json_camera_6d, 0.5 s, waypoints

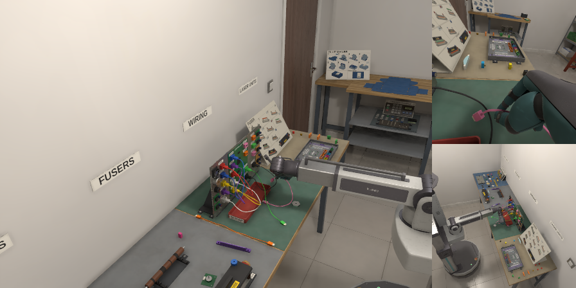R 337 177 1785, -20 59 78, 84 -30 45, 0, tips 16 42 122, 18 51 120, 6 37 85, -9 31 76, -18 31 67. Base. Camera 1964, -6 -88 -47
{"arm": {"position": [0.337, 0.177, 1.785], "rotation": [-0.506, -0.745, 0.436, 0.838, -0.304, 0.453], "gripper": 0.000, "thumb": [0.016, 0.042, 0.122], "index": [0.018, 0.051, 0.120], "middle": [0.006, 0.037, 0.085], "ring": [-0.009, 0.031, 0.076], "little": [-0.018, 0.031, 0.067]}, "base": [0.000, 0.000, 0.000]}

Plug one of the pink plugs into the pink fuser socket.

{"arm": {"position": [0.336, 0.155, 1.776], "rotation": [-0.482, -0.767, 0.423, 0.852, -0.298, 0.431], "gripper": 0.000, "thumb": [0.018, 0.060, 0.114], "index": [0.021, 0.037, 0.113], "middle": [0.006, 0.034, 0.080], "ring": [-0.008, 0.029, 0.069], "little": [-0.016, 0.030, 0.059]}, "base": [0.000, 0.000, 0.000]}
